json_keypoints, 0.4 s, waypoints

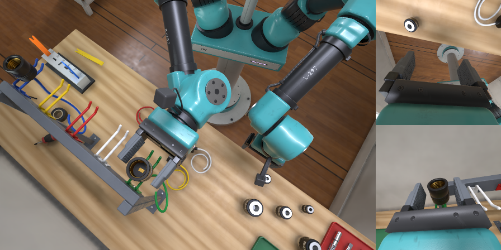R 826 -138 476, 93 -36 7, -36 -93 0, 62. L 664 141 182, 0 0 -100, -34 -94 0, 94. Camera 840 -53 842, -29 -8 -95, -28 96 0
{"right": {"points": [714.2, -94.8, 467.6, 840.7, -99.7, 476.0, 810.9, -176.5, 475.7]}, "left": {"points": [663.5, 140.9, 302.0, 644.3, 87.2, 182.0, 682.9, 194.5, 182.0]}}

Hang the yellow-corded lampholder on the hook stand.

{"right": {"points": [629.4, -62.8, 458.3, 756.2, -67.8, 460.9, 726.5, -144.5, 456.1]}, "left": {"points": [632.1, 208.5, 332.7, 618.9, 153.0, 212.7, 645.6, 263.9, 212.7]}}
